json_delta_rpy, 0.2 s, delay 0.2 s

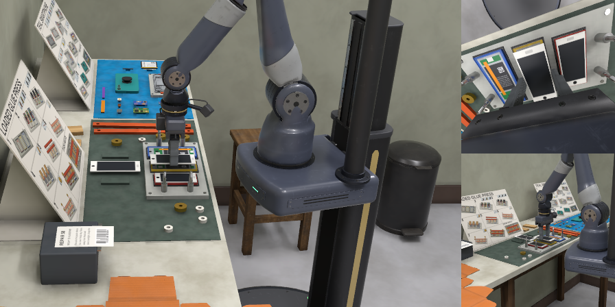R 347 -63 48, -1 0 -100, 24 97 0, 52. Base. Camera 894 1560 900, -36 -82 -44, -93 37 7

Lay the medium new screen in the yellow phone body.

{"arm": {"position": {"x": 0.6, "y": 0.0, "z": -0.2}, "grip": 0.39}}
